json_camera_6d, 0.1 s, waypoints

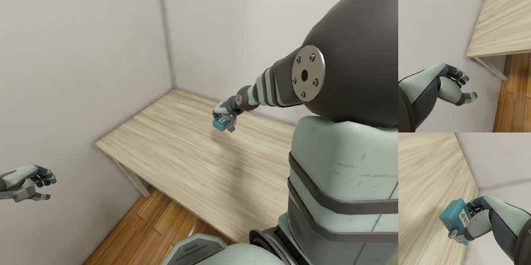R 100 -49 565, 22 50 84, -71 -50 49, 52, tips 12 5 105, 18 69 105, 3 70 105, -10 71 102. L -407 151 357, -1 70 72, 42 65 -63, 30, tips 13 -18 104, 18 -61 105, 3 -61 105, -11 -61 103. Base. Head -20 46. Camera 526, 0 -70 -72
{"right": {"position": [0.100, -0.049, 0.565], "rotation": [-0.664, 0.706, -0.245, -0.714, -0.504, 0.486], "gripper": 0.052, "thumb": [0.012, 0.005, 0.105], "index": [0.018, 0.069, 0.105], "middle": [0.003, 0.070, 0.105], "ring": [-0.010, 0.071, 0.102]}, "left": {"position": [-0.407, 0.151, 0.357], "rotation": [0.906, -0.300, 0.299, 0.423, 0.651, -0.630], "gripper": 0.030, "thumb": [0.013, -0.018, 0.104], "index": [0.018, -0.061, 0.105], "middle": [0.003, -0.061, 0.105], "ring": [-0.011, -0.061, 0.103]}, "base": [0.000, 0.000, 0.000], "head": [-0.349, 0.799]}

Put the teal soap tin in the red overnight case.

{"right": {"position": [0.102, -0.049, 0.564], "rotation": [-0.665, 0.706, -0.245, -0.715, -0.505, 0.484], "gripper": 0.038, "thumb": [0.013, 0.023, 0.104], "index": [0.018, 0.059, 0.104], "middle": [0.004, 0.065, 0.104], "ring": [-0.011, 0.068, 0.102]}, "left": {"position": [-0.405, 0.151, 0.357], "rotation": [0.901, -0.307, 0.306, 0.433, 0.648, -0.627], "gripper": 0.031, "thumb": [0.013, -0.017, 0.104], "index": [0.017, -0.062, 0.105], "middle": [0.003, -0.061, 0.105], "ring": [-0.011, -0.061, 0.103]}, "base": [-0.024, -0.019, -0.089], "head": [-0.345, 0.799]}
